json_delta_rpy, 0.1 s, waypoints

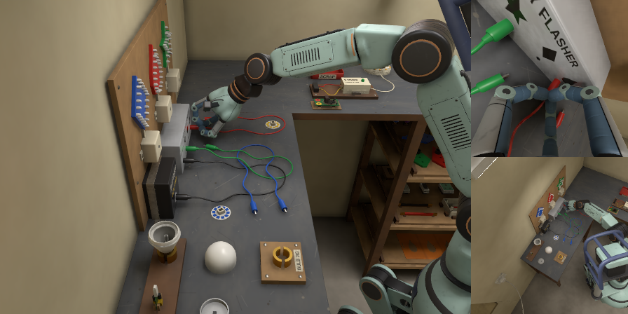R 673 182 874, 59 33 -74, 75 -56 34, 1, tips 0 -10 132, 5 2 130, -7 7 133. Base. Camera 11 798 1452, 52 -60 -60, -76 -65 0

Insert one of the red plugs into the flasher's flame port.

{"arm": {"position": {"x": -0.1, "y": -1.3, "z": -0.7}, "rotation": {"roll": 0.1, "pitch": -0.1, "yaw": -0.1}, "grip": 0.22, "thumb": {"thumb_x": 0.0, "thumb_y": -13.1, "thumb_z": 1.0}, "index": {"index_x": 15.8, "index_y": 9.2, "index_z": 3.2}, "middle": {"middle_x": -15.5, "middle_y": 5.9, "middle_z": -0.6}}, "base": {"forward": -0.1, "left": 0.2, "turn_left": 0.0}}
